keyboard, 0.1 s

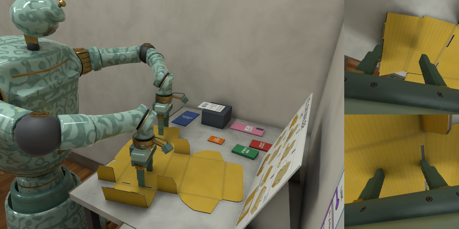R -85 540 657, 0 100 0, -24 0 -97, 70. L -33 507 923, -2 100 -5, -24 -5 -97, 72. Base. Camera 1335, 0 43 90, 100 -1 0

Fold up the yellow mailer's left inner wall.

L> a2 r8 s6 k1 x2
